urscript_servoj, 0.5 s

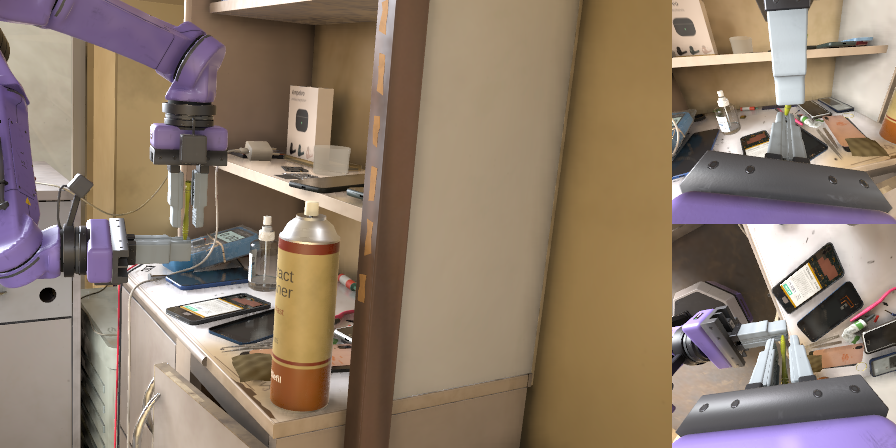R joints 144 -15 22 65 25 -91 153, 554 -12 157, 0 0 -100, 99 -17 0, 19. L joints 128 3 42 121 -17 100 99, 551 -3 111, 98 -18 0, -17 -95 -24, 0. Torso joints 484. Camera 237 -937 350, 50 84 -19, 86 -50 7
servoj([2.5063, -0.2585, 0.3883, 1.1336, 0.4296, -1.5818, 2.6788]) # right
rq_move(204) # right
servoj([2.2371, 0.0565, 0.7255, 2.1082, -0.2925, 1.7367, 1.7304]) # left
rq_move(254) # left
set_torso([0.484])

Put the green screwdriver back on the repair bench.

servoj([2.5116, -0.2576, 0.3913, 1.1206, 0.4396, -1.6056, 2.6896]) # right
servoj([2.2907, -0.0168, 0.6565, 2.1134, -0.2517, 1.7175, 1.5680]) # left
